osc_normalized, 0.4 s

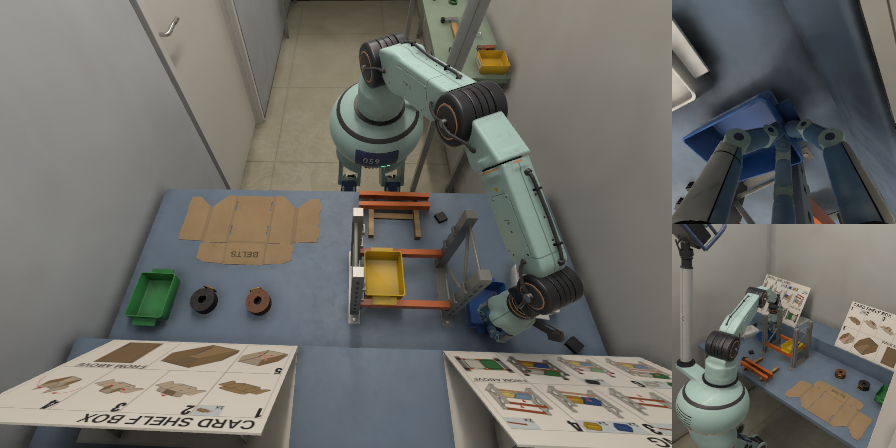R 603 263 53, 0 0 -100, 44 -90 0, 0, tips 0 -7 146, 8 5 146, -5 2 146. Base. Camera 803 -94 842, -52 -4 -86, -4 100 -2

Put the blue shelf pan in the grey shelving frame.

[0.002, 0.001, 0.206, 0.000, 0.000, 0.000, 0.63, 0.000, 0.000, 0.000, 0.000, 0.000, 0.000, 0.000, 0.000, 0.000, 0.000, 0.000, 0.000]
